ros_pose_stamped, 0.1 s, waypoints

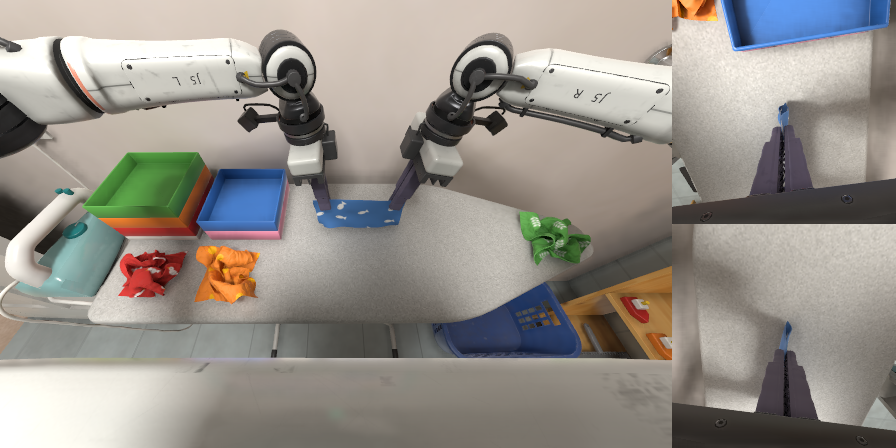R 459 -129 975, 0 19 -98, -100 0 0, 3. L 459 24 975, 0 -14 -99, 100 0 0, 3. Base. Head 0 55. Camera 142 0 1345, 57 0 -82, 0 -100 0
right_pose: {position: {x: 0.4589, y: -0.1290, z: 0.9753}, orientation: {x: -0.703, y: 0.704, z: 0.070, w: 0.068}}
right_gripper: {position: 0.0026}
left_pose: {position: {x: 0.4587, y: 0.0244, z: 0.9748}, orientation: {x: 0.705, y: 0.705, z: -0.050, w: 0.049}}
left_gripper: {position: 0.0031}
base: {forward: 0.0000, left: 0.0000, turn_left: 0.000}
head: {pan: 0.001, tilt: 0.959}

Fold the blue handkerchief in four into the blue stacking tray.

right_pose: {position: {x: 0.4479, y: -0.1301, z: 0.9604}, orientation: {x: -0.704, y: 0.703, z: 0.067, w: 0.071}}
right_gripper: {position: 0.0000}
left_pose: {position: {x: 0.4487, y: 0.0244, z: 0.9598}, orientation: {x: 0.712, y: 0.699, z: -0.048, w: 0.048}}
left_gripper: {position: 0.0059}
base: {forward: -0.0001, left: 0.0001, turn_left: 0.000}
head: {pan: -0.001, tilt: 0.958}
